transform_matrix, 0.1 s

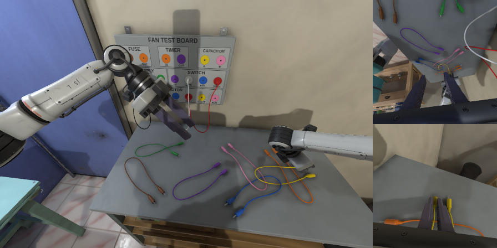R 472 -474 17, 8 -70 -71, -99 -12 1, 11. L 467 -6 223, -19 -68 -71, 97 -26 0, 49. Base. Head 0 40. Camera 155 0 505, 77 0 -64, 0 -100 0
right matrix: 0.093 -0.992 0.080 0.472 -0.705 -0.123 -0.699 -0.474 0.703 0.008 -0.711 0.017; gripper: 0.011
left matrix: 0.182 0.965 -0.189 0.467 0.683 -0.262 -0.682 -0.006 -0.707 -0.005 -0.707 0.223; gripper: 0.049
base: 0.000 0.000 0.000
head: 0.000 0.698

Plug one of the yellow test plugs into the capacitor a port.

right matrix: 0.094 -0.992 0.082 0.472 -0.706 -0.124 -0.698 -0.474 0.702 0.008 -0.712 0.021; gripper: 0.000
